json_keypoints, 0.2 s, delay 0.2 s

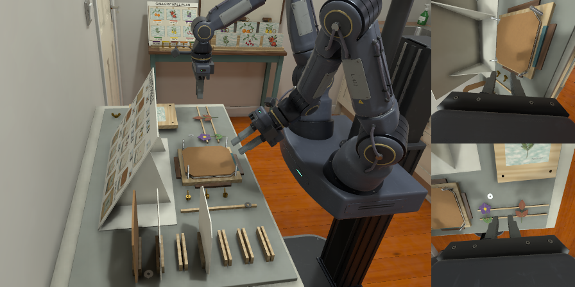R 444 -277 159, 0 0 -100, -2 -100 0, 20. L 372 26 127, 77 -1 -64, -64 1 -77, 30. Base. Camera 635 825 656, -20 -82 -53, -98 19 7
{"right": {"points": [443.5, -277.0, 278.6, 444.1, -256.9, 158.6, 443.4, -297.1, 158.6]}, "left": {"points": [279.9, 27.1, 203.7, 356.6, 26.2, 108.1, 388.3, 25.7, 146.5]}, "base": [0.0, 0.0, 0.000]}

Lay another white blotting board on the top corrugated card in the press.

{"right": {"points": [443.1, -276.2, 279.1, 443.8, -256.3, 159.0, 443.2, -296.5, 159.1]}, "left": {"points": [347.3, 114.7, 251.7, 393.9, 114.8, 138.3, 435.1, 114.2, 166.2]}}
